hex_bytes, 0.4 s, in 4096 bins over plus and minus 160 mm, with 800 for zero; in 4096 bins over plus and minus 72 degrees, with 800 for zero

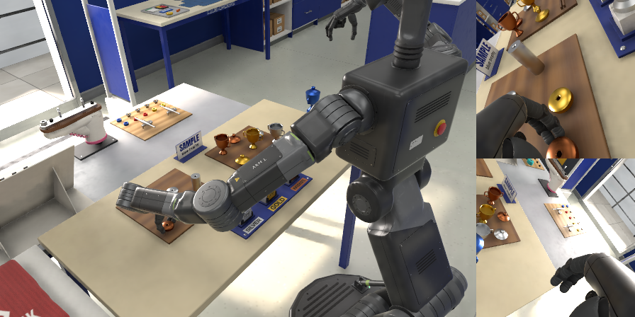R 380 550 1587, 0 100 1, -99 0 14, 69, tips 15 5 124, 23 89 126, 7 88 126, -10 40 66, -21 39 60. L -280 904 936, 0 100 0, -39 0 -92, 38, tips 15 -19 125, 23 -72 125, 6 -72 125, -10 -40 66, -22 -39 59. Base. Camera 926, -3 58 82, 100 6 0

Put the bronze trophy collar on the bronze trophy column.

8008008008008008004798008008008008008008008008008008008008008008008017FA7F5800800800C8D80D79B7EA80281B7F680381E7F88018017E780D8027D9800800800
